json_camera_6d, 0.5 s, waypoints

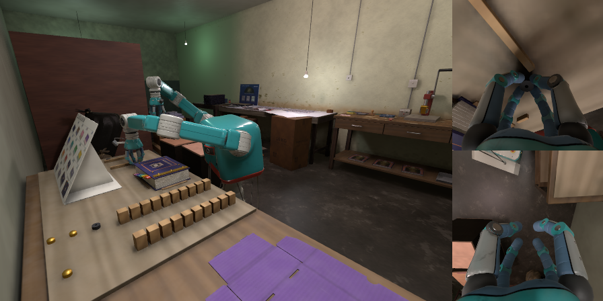R -433 -210 1373, 2 95 31, -99 -2 13, 28, tips 0 -21 123, 21 0 123, 0 21 124, -21 0 123. L -459 60 1106, 2 95 31, -75 -19 63, 16, tips 0 14 123, 16 0 123, 0 -16 123, -14 0 123. Base. Camera 410, -1 -95 -30
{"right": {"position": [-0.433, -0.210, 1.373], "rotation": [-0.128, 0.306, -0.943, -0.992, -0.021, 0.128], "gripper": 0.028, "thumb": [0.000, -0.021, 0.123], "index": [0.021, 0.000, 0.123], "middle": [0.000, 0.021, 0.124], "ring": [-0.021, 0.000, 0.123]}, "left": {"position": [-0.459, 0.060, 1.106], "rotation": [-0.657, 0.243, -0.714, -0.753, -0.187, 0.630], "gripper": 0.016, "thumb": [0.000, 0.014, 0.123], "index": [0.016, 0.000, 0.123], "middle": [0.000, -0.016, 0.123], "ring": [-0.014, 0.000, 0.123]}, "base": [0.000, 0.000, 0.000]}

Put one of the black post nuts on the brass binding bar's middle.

{"right": {"position": [-0.432, -0.210, 1.373], "rotation": [-0.128, 0.306, -0.943, -0.992, -0.022, 0.128], "gripper": 0.028, "thumb": [0.000, -0.020, 0.123], "index": [0.021, 0.000, 0.123], "middle": [0.000, 0.020, 0.124], "ring": [-0.021, 0.000, 0.123]}, "left": {"position": [-0.452, -0.009, 1.075], "rotation": [-0.451, 0.283, -0.847, -0.892, -0.123, 0.434], "gripper": 0.002, "thumb": [0.000, 0.004, 0.119], "index": [0.002, 0.000, 0.116], "middle": [0.000, -0.003, 0.116], "ring": [0.000, 0.000, 0.116]}, "base": [0.000, 0.000, 0.000]}
